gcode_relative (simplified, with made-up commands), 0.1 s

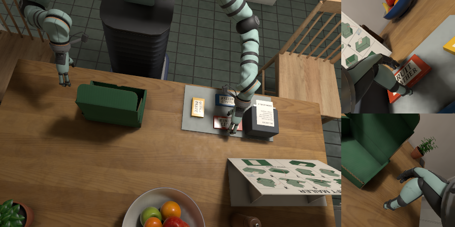R 431 -200 135, -8 1 -100, 100 -2 -8, 68, tips 13 -1 104, 18 80 106, 3 79 105. L 492 473 31, 0 0 -100, -100 -4 0, 67, tips 13 0 105, 18 -79 106, 3 -80 105. Base. Camera 849 133 977, -35 8 -93, -11 99 12

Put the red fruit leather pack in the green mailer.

T1 G91 G1 X0.0 Y0.0 Z0.0 A0.0 B0.0 C0.0 S68.1
T2 G91 G1 X-0.1 Y-0.2 Z-1.3 A0.0 B0.0 C0.0 S56.2
T2 M100 (thumb) -0.5 0.9 0.1
